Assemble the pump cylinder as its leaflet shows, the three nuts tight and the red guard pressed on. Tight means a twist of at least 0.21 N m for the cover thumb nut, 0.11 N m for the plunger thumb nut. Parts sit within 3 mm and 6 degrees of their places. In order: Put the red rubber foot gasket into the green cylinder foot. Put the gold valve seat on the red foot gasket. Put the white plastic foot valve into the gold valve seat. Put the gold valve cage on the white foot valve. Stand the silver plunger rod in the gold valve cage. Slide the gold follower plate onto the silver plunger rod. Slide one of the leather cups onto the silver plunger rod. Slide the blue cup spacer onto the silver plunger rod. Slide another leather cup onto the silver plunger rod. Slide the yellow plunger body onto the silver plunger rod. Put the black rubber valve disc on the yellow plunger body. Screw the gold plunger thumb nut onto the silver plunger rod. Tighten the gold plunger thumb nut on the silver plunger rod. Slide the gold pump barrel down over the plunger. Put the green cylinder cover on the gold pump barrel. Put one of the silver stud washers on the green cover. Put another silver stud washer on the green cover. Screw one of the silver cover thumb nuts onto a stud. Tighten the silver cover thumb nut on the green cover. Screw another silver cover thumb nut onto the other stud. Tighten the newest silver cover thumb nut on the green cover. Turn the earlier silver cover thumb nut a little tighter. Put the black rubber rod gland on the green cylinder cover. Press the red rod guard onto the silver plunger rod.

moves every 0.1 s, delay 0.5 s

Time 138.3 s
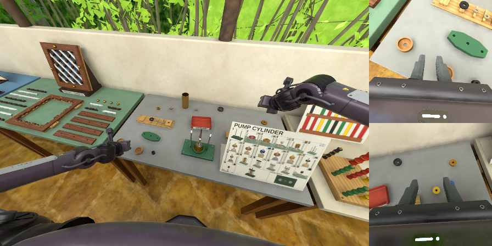C548 R605607376525570566594500465050e621544263 L410657352491571570599500513022e370565255

hold
hold
L501499499
L502499499
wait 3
B502499501
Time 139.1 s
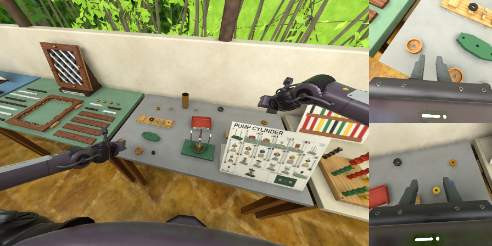C548 R605607376525570566594500465050e620544263 L405657352490571570599500514022e369563254

B507496504
B515492509
B524489513
L502500502500500500500 B531486517
B537482520
B541480523
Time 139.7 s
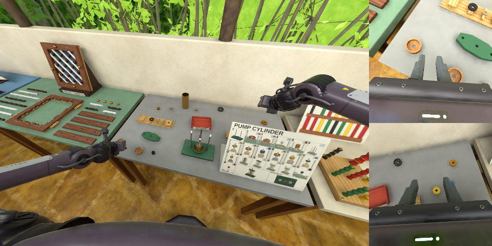C548 R605607376525570567594500465050e621544263 L405657353490571570599500514022e369563255

B544479525
B547478526
B548477527
B547478527
B545479526
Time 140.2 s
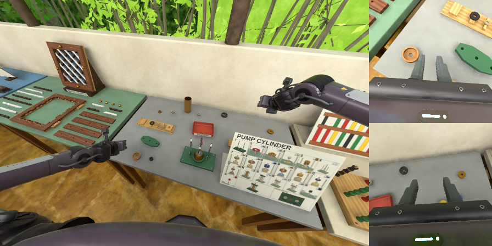C548 R605607376525571566594499465050e619544260 L405657353490571570599500514022e369564254

B542480524
B538482521
B532485517
B525488514
B517492510
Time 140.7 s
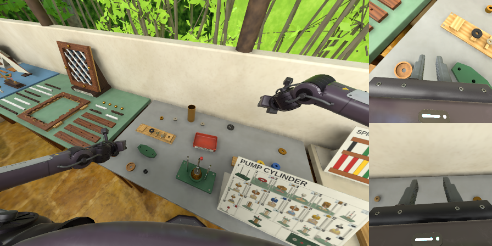C548 R604607376525571566594500465050e619544259 L405657352490571570599500514022e368563253

B509496506
hold
hold
hold
hold
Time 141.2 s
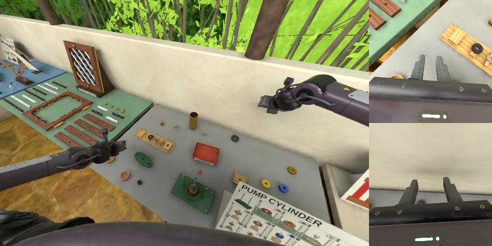C548 R604607375525571566594500465050e620544260 L405657352490571570599500514022e368563253

hold
hold
hold
hold
hold
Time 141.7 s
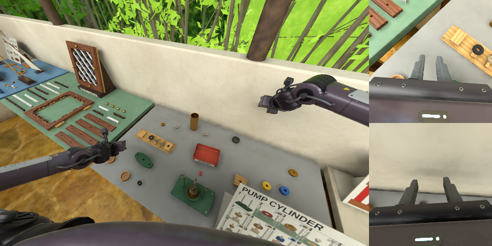C548 R605607376525570567594500465050e621544263 L405657352490571570599500514022e370563255

hold
R504504495500502500500
R508509490500505500500
R513516483500509500500
R518521477500513500508
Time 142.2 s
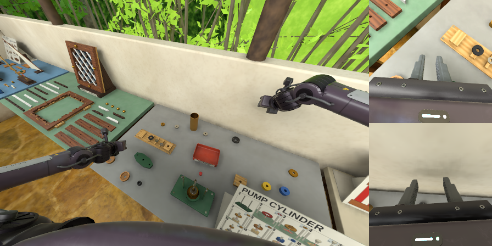C548 R605607376525570566594500465050e620544263 L405657352490571570599500514022e369563254

R523527471500516500500
R525531467500518500500
R526533466500519500500
R526533466500519500500
R527533465500519500500
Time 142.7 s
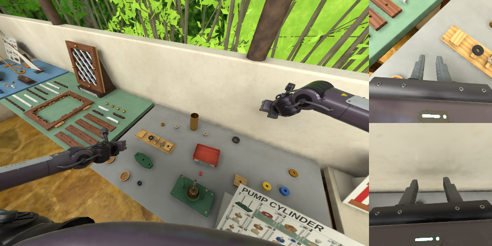C548 R609613370532571563589499455050e621546261 L405657352490571570599500514022e369563254

R526533465500519500500e499509503
R525533465500519500500e498508506
R525533465500519500500
R525532465500519500500
R524532464500519500500
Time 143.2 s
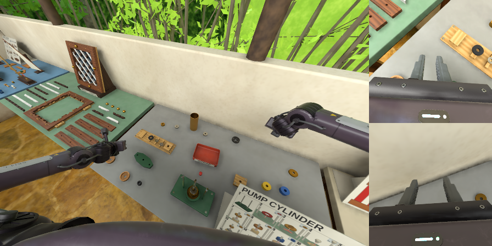C548 R623631353552571548569500427050e623552258 L405657352490571570599500514022e369563254

R524532464500519500500
R524532465500518500500
R521529469500516500500
R517524474500514500500
R512516481500511500500
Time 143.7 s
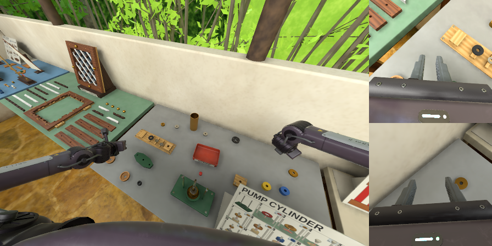C548 R637649333566571527538500407058e623558259 L405657352490571570599500514022e369564254

R507510487500507500500
R503505493
R501501497
hold
hold
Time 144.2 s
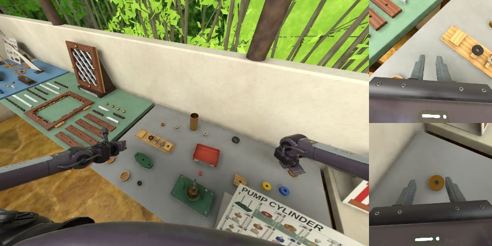C548 R648666317571570505507500400058e621565261 L405657352490571570599500514022e369564254

hold
hold
hold
R499499500
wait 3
R504504498
R507509498
R509515499
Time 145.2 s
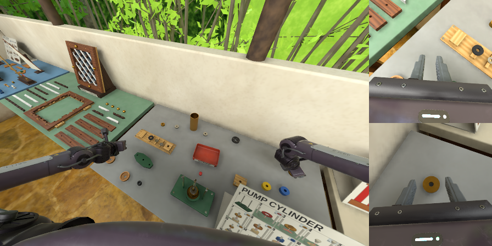C548 R650668315571571502503500400058e621567261 L405657352490571570599500514022e369564254

R509518500e493506511
R505516500e493507510
R501511500500500500500
R500506498
hold
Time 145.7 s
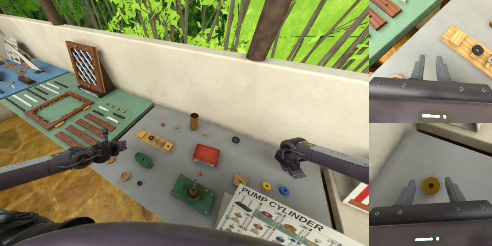C548 R652670315571570502503500400058e621568261 L405657352490571570599500514022e369564254

hold
R500499499500500500475
hold
hold
hold
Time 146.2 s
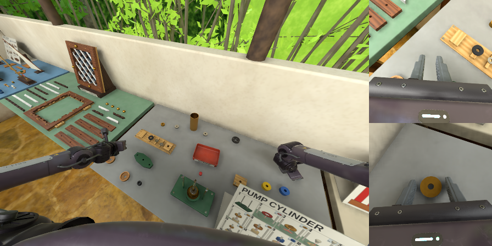C548 R654677315571571502503500400058e618571265 L405657352490571570599500514022e369563254

hold
hold
hold
R500494499500500500492
R498488499
R491486501
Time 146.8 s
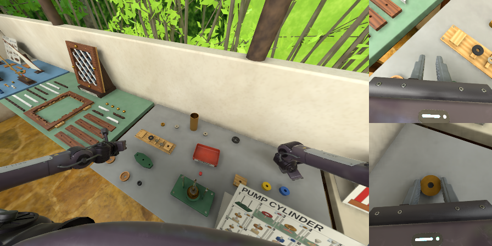C548 R654677315571571502503500400040e618571265 L405657352490571570599500514022e369563254

R483485502
R472481506500499500500
R463477508500498500500
R458475509500497500500
R455474510500496500500e490494518
R453475510500494500500e485486526
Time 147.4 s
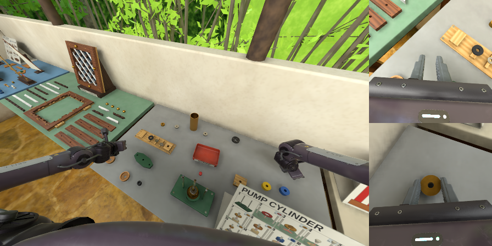C548 R652674315571571502503500400040e619569264 L405657352490571570599500514022e369563254

R452475511500492500500e476471536
R452475510500491499500e470461541
R453474510500491499500e466462536
R453475510499489500500e467468529
R453476509499487500500e467469523
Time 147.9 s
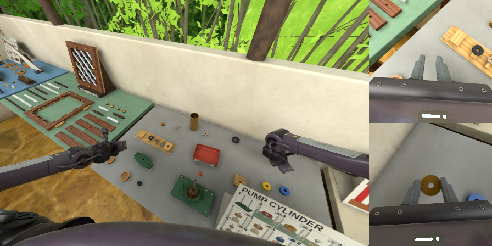C548 R632661320570571506508500400040e617566268 L405657352490571570599500514022e369564254

R453476509500486500500e464468520
R452476510500484500500e458465518
R451478509500483500500e461468513
R450478509500482500500e464472508
R451479509500480500500e469473503
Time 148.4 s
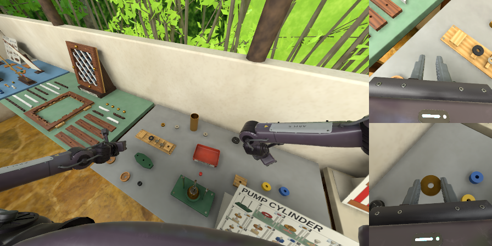C548 R605648326568571519526500404040e603548286 L405658352490571570599500514022e370564254

R453480508500480500500e477480500
R455482506500480501500e484484498
R456483506500480501500
R458484505500479500500
R459486504500479500500
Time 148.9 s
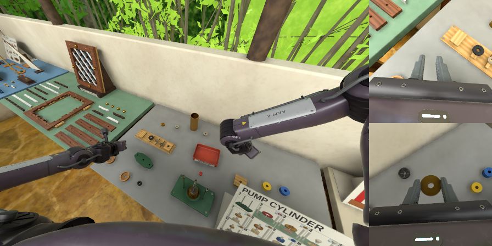C548 R578635332559571539555500417040e582530294 L405657352490571570599500514022e370563254

R460488503501480500500
R460489502501480501500
R461490500500480501500e505498498
R463490500500480500500e506499498
R464491501500479500500e505497496
